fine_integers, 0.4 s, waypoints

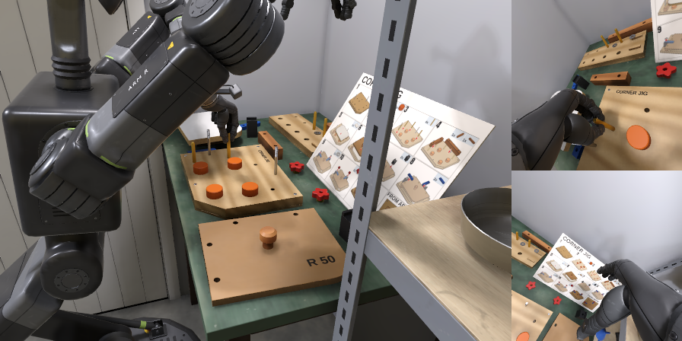R 492 -77 433, 0 0 -100, 100 0 0, 96, tips 15 -12 123, 21 106 124, 4 106 125, -13 107 122, -28 104 102. L 372 166 93, 2 2 -100, -71 -70 -3, 0, tips 15 -40 124, 24 -58 125, 6 -50 126, -10 -43 57, -21 -42 52. Base. Camera 159 -761 492, 27 84 -47, 95 -30 1
49219,-7701,43304,-22209,-22193,13,9600,1496,-1206,12306,2110,10567,12423,396,10634,12532,-1254,10670,12162,-2815,10437,10222,37221,16577,9342,-28708,11956,-203,0,1530,-3994,12405,2396,-5760,12538,645,-4960,12560,-986,-4272,5706,-2148,-4159,5178,0,0,0

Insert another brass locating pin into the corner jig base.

49191,-7699,43315,-22202,-22189,14,9600,1492,-1200,12307,2112,10562,12425,393,10631,12533,-1256,10665,12164,-2816,10434,10224,37183,16624,8382,-28703,11954,-207,0,1705,-4674,12200,2248,-5117,12319,647,-4921,12506,-993,-4276,5704,-2141,-4177,5147,4,2,1
